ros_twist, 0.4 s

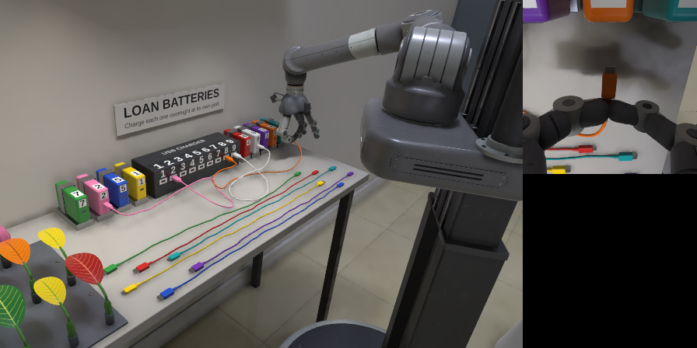R 362 -493 68, -7 -1 -100, -52 -85 4, 0, tips 0 -13 159, 30 105 171, 0 7 161, -30 106 171. Base. Camera 223 848 608, 16 -88 -46, -97 -22 8

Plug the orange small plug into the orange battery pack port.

twist: {linear: {x: 0.029, y: -0.013, z: -0.039}, angular: {x: 0.01, y: 0.00, z: 0.03}}
gripper: {position: 0.000}
thumb: {thumb_x: 0.000, thumb_y: 0.005, thumb_z: -0.002}
index: {index_x: 0.000, index_y: -0.005, index_z: 0.005}
middle: {middle_x: 0.000, middle_y: -0.005, middle_z: -0.007}
ring: {ring_x: 0.000, ring_y: -0.004, ring_z: 0.000}
cmd_vel: {linear: {x: 0.000, y: 0.000}, angular: {z: 0.000}}
